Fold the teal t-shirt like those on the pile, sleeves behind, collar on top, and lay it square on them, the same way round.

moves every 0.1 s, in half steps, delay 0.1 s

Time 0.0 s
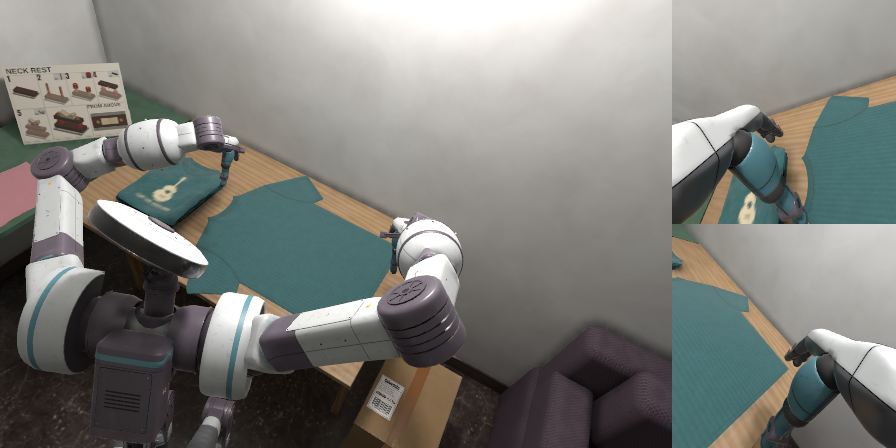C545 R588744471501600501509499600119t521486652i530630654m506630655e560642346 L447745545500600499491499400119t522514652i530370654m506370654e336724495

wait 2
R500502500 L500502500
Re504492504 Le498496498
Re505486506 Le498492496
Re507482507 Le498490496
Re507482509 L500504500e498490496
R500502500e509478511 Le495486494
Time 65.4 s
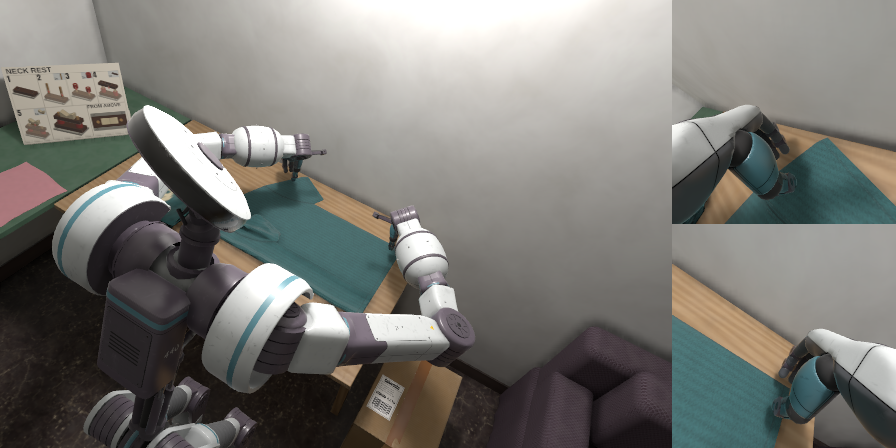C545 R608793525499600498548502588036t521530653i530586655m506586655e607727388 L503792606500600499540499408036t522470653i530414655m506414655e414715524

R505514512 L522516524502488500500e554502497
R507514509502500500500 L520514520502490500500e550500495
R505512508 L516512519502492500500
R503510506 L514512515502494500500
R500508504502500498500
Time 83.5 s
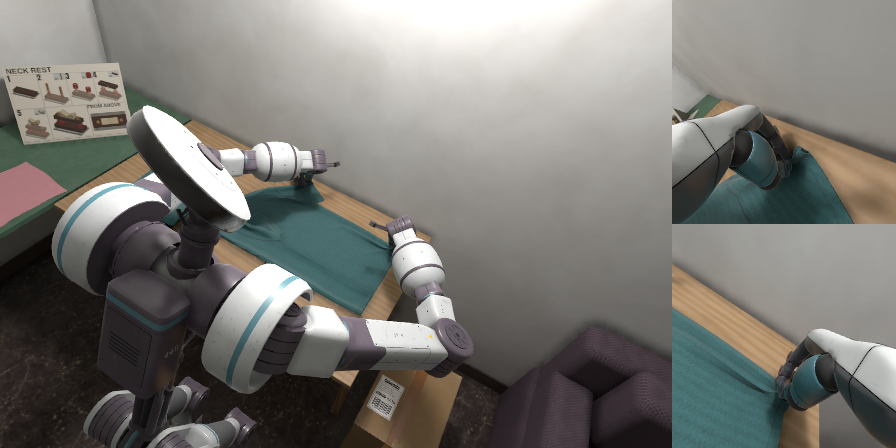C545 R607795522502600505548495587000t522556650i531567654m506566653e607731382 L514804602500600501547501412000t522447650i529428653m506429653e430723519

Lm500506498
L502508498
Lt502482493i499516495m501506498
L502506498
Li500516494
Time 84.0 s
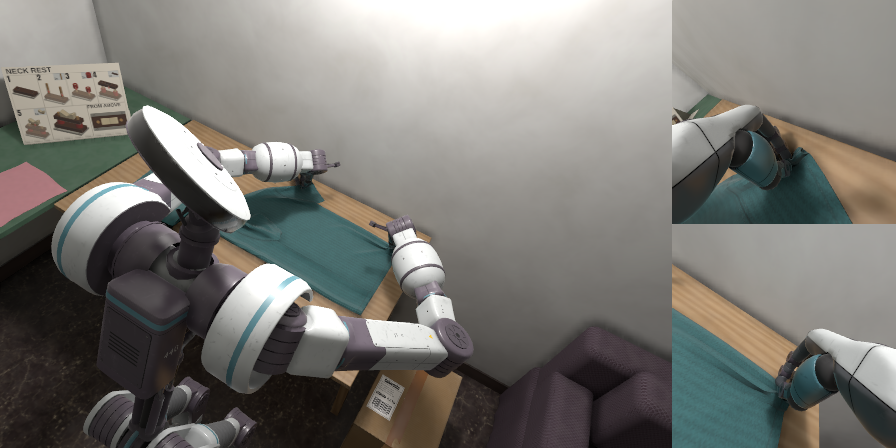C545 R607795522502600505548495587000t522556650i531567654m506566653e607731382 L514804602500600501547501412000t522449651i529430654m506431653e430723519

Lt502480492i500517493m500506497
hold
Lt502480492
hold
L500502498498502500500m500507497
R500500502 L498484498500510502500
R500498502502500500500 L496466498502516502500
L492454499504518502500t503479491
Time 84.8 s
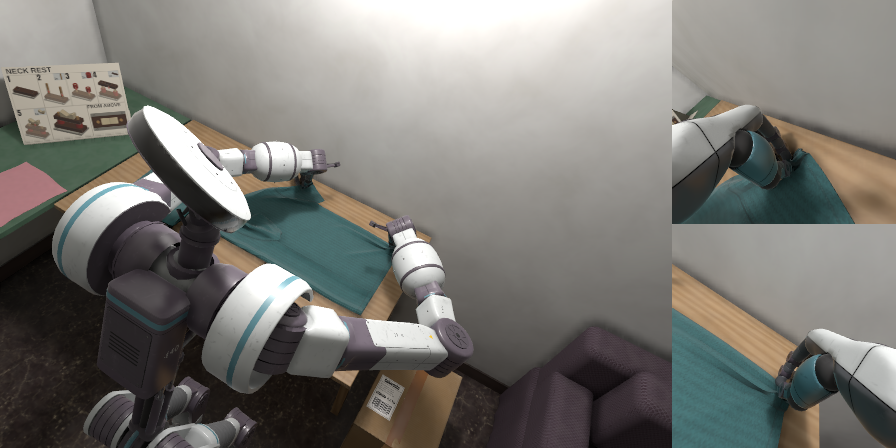C545 R607795522502600505548495587000t522556650i531567654m506566653e607731382 L514802601499600501543502410000t522449651i530430654m505432653e426722521

L491452495504520502500
R498500500 L489456491504520502500
R498500500 L489458489504518500500e451474513
R498496498 L487458489504518500500
R497490494502500498500 L486458485502520502500
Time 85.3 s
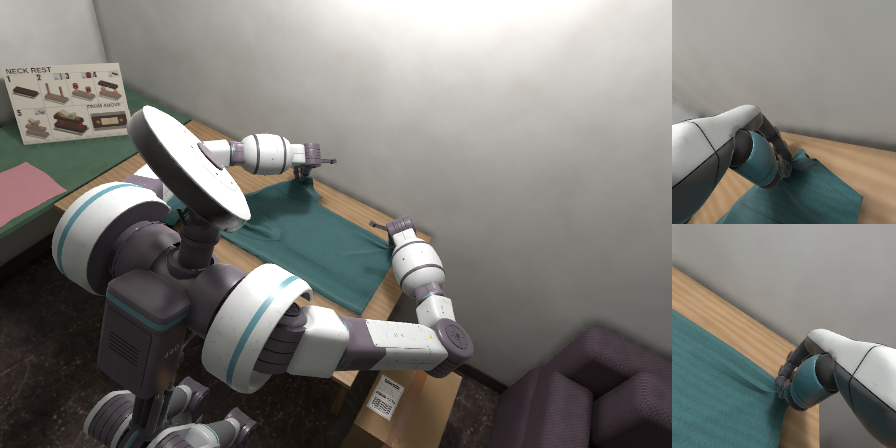C545 R607795522502600506548494587000t522556650i531567654m506566653e607731382 L511790600499600506527506404000t522449651i530430654m505433653e413716524

R495486490504500498500 L484460481502520502500
R495484488504500498500 L484460479504518500500
R495484488504500498500 L482462478504518500500
R495486488504500498500 L482464478504520500500
R495488488504500498500 L480466476504520500500e446478501
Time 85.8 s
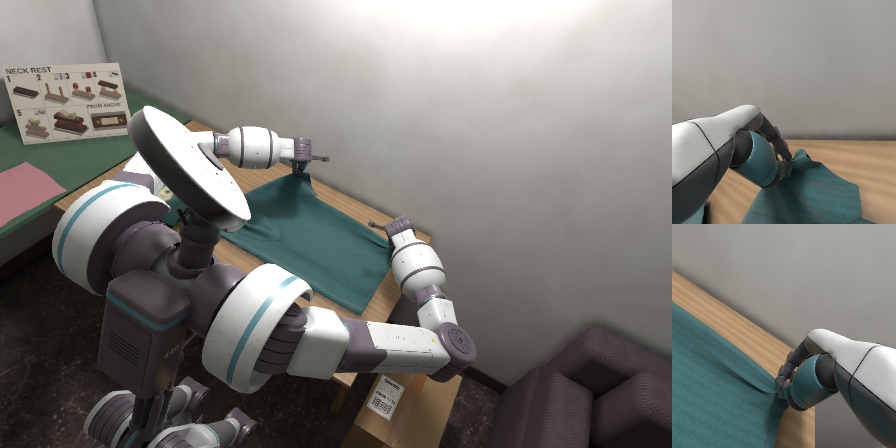C545 R605791520505600509548490587000t522556650i531567654m506566653e608730378 L507779595499599510509510401000t522449651i530430654m505433652e399712525

R493486489504500498500 L479468472502518500500
R493486487504500498500 L477470470502518500500
R492488485504500498500 L477472470504520500500
R492490483504500500500 L477474468504520500500m501505498
R490490483504500498500 L477476466504518500500
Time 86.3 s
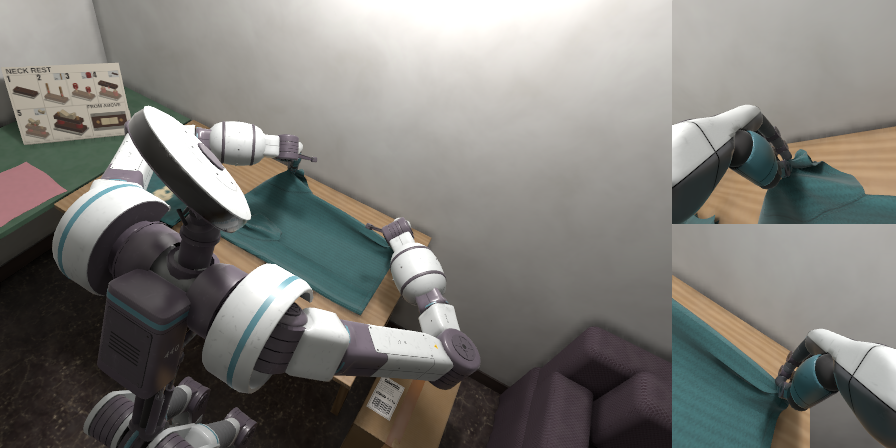C545 R604787517507599513548486587000t522556650i531567654m506566653e609730373 L501771587502599515491515401000t522449651i530430654m505433652e384707524

R490492483504500498500 L478480464504518500500e449482491
R490494483504500498500 L478484462502520500500t502479491
R492494483504500498500 L478484462502520500500
R490496483504500498500 L476486460504518500500
R490496483 L476490460504518498500
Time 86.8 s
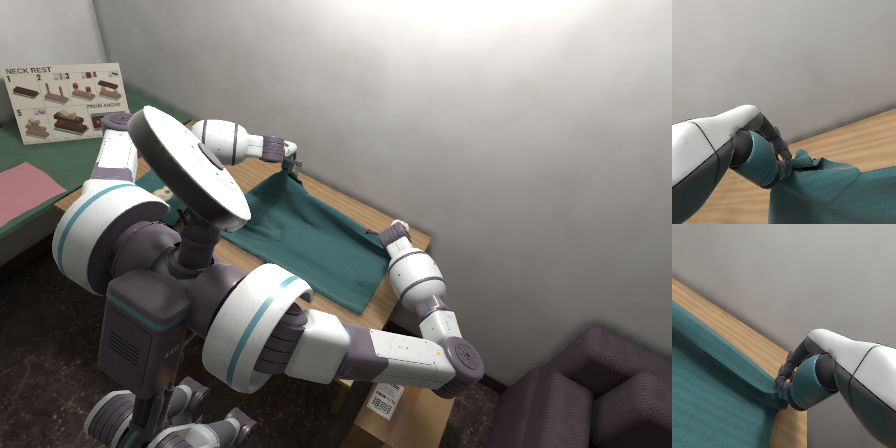C545 R601785512509598516548481586000t522556650i531567654m506566653e610730367 L496766577505598518474518405000t522449651i530430654m506433653e371704521

R492496483504500498500 L478492460504520498500
R490496483e504492480 L478494460504520498500i499517493e450488481
R490500481504500498500 L476498458502520498500
R490500483504500498500 L476500460502518498500
R490504481504500498500 L476506460502518498500
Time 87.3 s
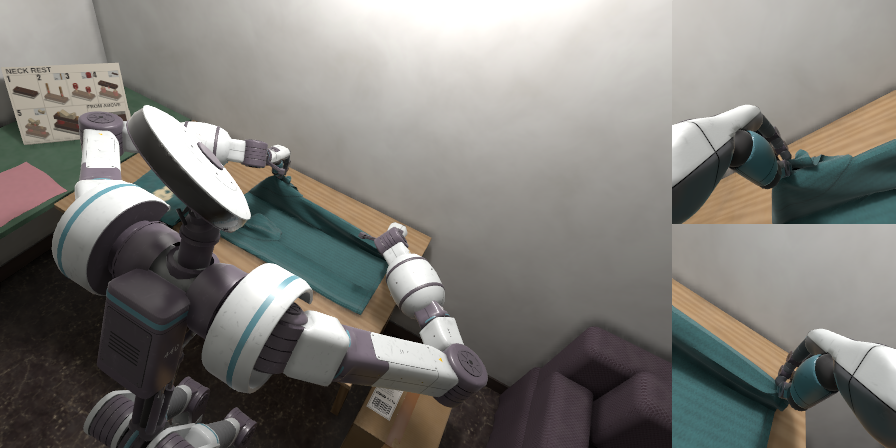C545 R599784508511597520547477585000t522556650i531567654m506566653e611729362 L490764566510597520458523412000t522449651i529430654m506433653e357702516

R490500483504500498500 L478506460504520498500
R490504483504500498500 L476508460504520498500
R490506483504500498500 L476510462504520498500
R492506483504498500500 L478512464502520498500e457490476
R492506485504500498500 L478516464502520498500e459490476
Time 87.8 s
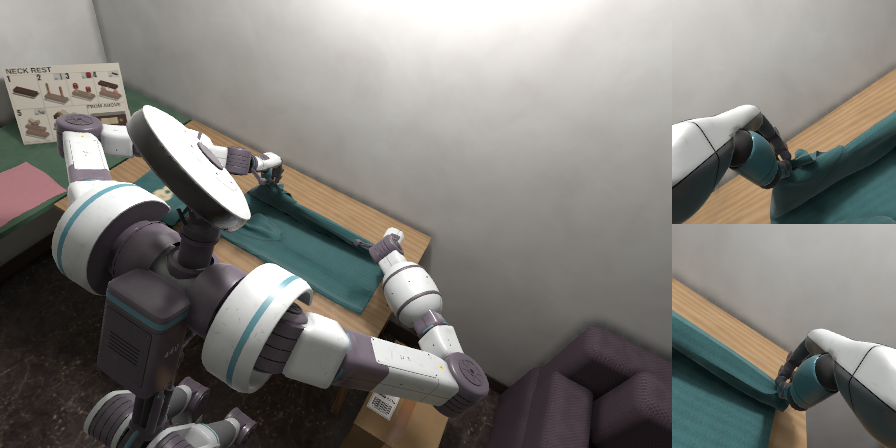C545 R596785503513596524546473584000t522556650i531567654m506566653e610730357 L484766556516596522444527422000t522449651i529430654m506433653e345701509

R492508485504500498500 L480518464502518496500t503478491e461494476
R490510485504500498500 L481522466502518496500
R492510485504500498500 L481522468504520496500
R493510487504500498500 L479524472504520498500
R493510487506500497500 L481528472502520498500m500506497
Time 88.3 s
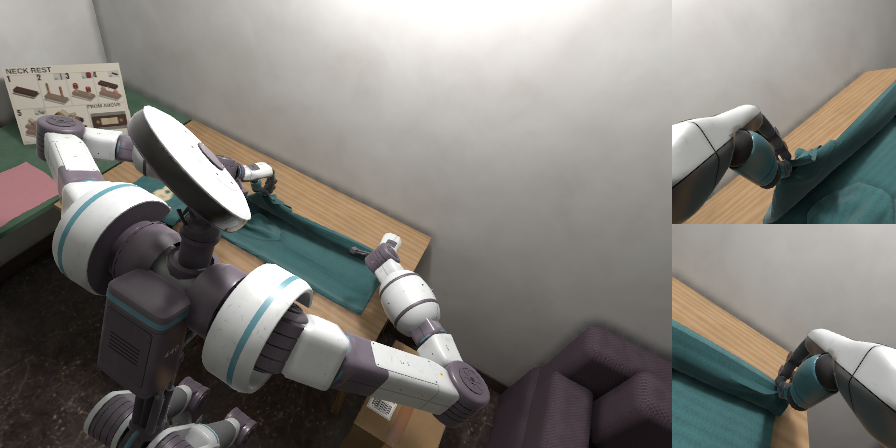C545 R594787499515595527546469583000t522556650i531567654m506566653e610731352 L479771546523595522432531434000t522449651i529430654m506433653e336701503

R493514487 L483528474502518496500
R495514488504500498500 L485528475502516496500
L491516487502510498500
hold
R500500500
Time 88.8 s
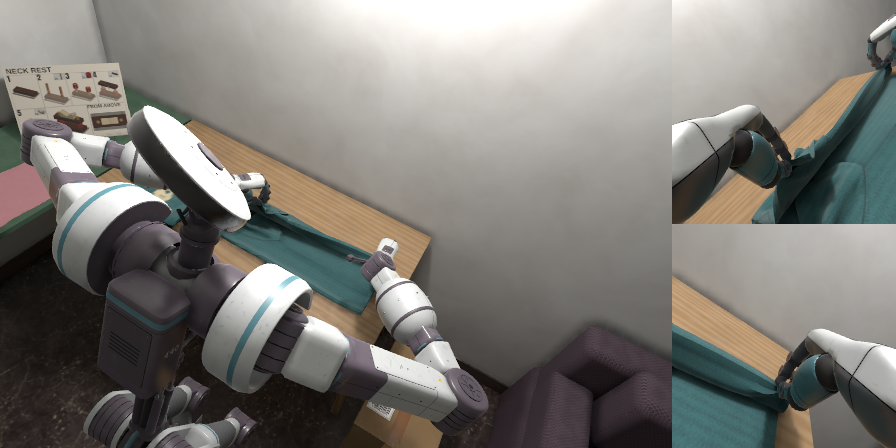C545 R593789497517594530545466582000t522556650i531567654m506566653e609733350 L475776541528594520425534444000t522449651i529430654m505433653e331701499

L500502502498500500500
hold
L500500500
hold
hold
R502498504 L505494508500498500500
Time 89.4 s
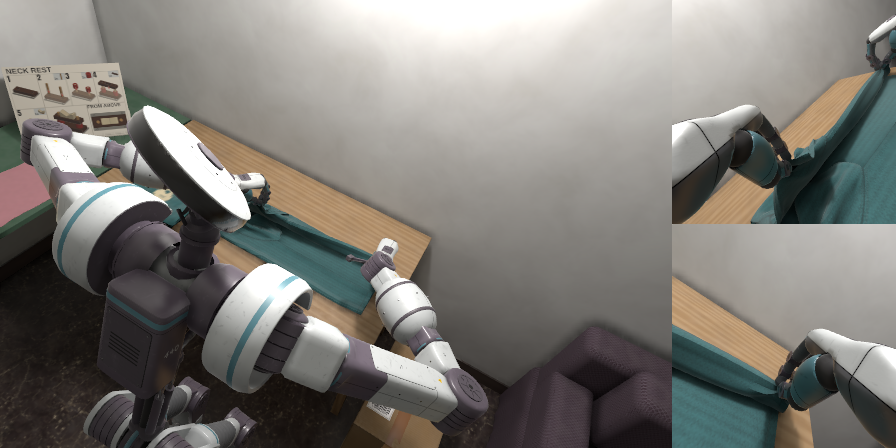C545 R593789497517594530545466582000t522556650i531567654m506566653e609733350 L475776541527594519425534443000t522449651i529430654m505433653e331701499

R505496506498500502500 L510488515498494502500
R505494510 L512484521498492504500
R507494509496500502500e505490512 L515482525498492504500
R507494511e505490514 L515480529498490504500
R507490511496500500500 L515480531496490504500
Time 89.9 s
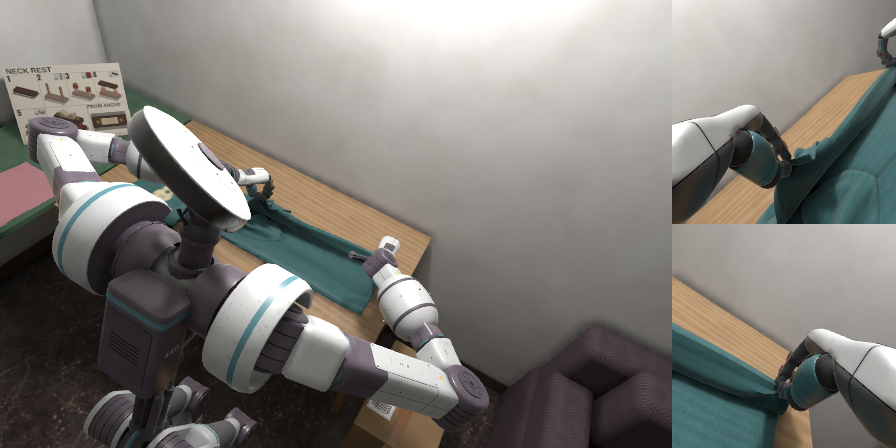C545 R594788499515595528546468583000t522556650i531567654m506566653e610731352 L479772547524595520428531438000t522449651i529430654m505433653e336701503

R505492512496500502500 L517482532496490504500e528490523
R508490515 L519482534498490504500
R510494515496500502500 L522484536498490504500
R510496515 L522486536496488504500
R510492515496500500500 L522486538496488502500
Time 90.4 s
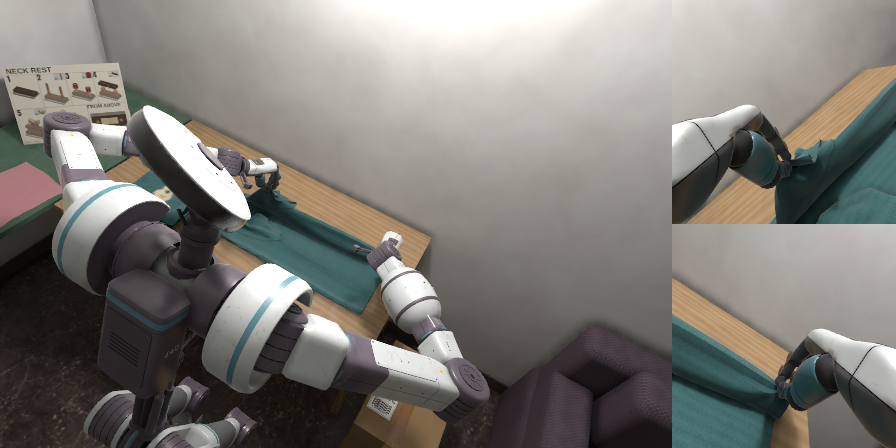C545 R596786503513596525546471584000t522556650i531567654m506566653e610730356 L484768556518597519433526430000t522449651i529430654m505433653e344699509

R508494515 L520490538498490502500
R508496515496500502500 L520494536498492504500
R508498515 L520494536498492504500e534496521
R508496515498500502500 L519496534498492502500e532494519
R507498511 L517498530498492502500
